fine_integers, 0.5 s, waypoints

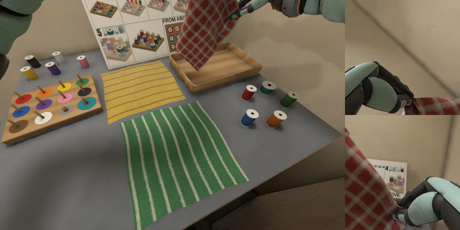R 733 -165 196, 26 71 -65, 93 0 37, 0, tips 12 35 105, 19 42 106, 3 42 105. L 707 -58 332, 69 -24 -68, -64 22 -73, 0, tips 12 -36 104, 18 -40 105, 3 -38 104. Base. Head 0 28. Camera 304 -1 316, 60 0 -80, 0 -100 0
73339,-16533,19617,-16979,-19860,-11275,0,1211,3548,10459,1867,4242,10564,322,4156,10509,70702,-5835,33196,-14683,20501,-8995,0,1171,-3576,10379,1787,-4015,10470,318,-3758,10435,0,0,0,-2,4888

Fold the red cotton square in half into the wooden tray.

75883,-19834,20503,-17417,-22307,-11263,0,1844,7396,7913,1353,1369,8767,433,2844,9708,71611,-6647,31108,-16221,19013,-8100,0,1871,-7085,8118,1482,-1626,8970,526,-2659,9645,8,-6,0,-3,4892
